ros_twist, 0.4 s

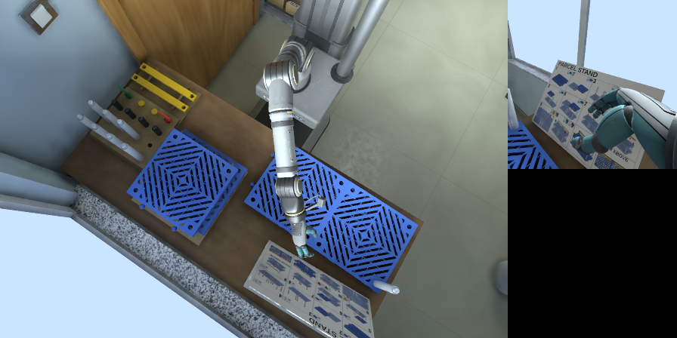R 585 383 238, -6 63 -77, 96 25 13, 45, tips 13 11 104, 18 68 105, 4 68 106. Base. Camera 677 234 1264, -18 -13 -98, -55 83 -1

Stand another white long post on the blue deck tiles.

twist: {linear: {x: 0.039, y: -0.239, z: -0.003}, angular: {x: -0.18, y: -0.04, z: -0.30}}
gripper: {position: 0.045}
thumb: {thumb_x: 0.000, thumb_y: 0.000, thumb_z: 0.000}
index: {index_x: 0.000, index_y: 0.000, index_z: 0.000}
middle: {middle_x: 0.000, middle_y: 0.000, middle_z: 0.000}
cmd_vel: {linear: {x: 0.000, y: 0.001}, angular: {z: 0.000}}
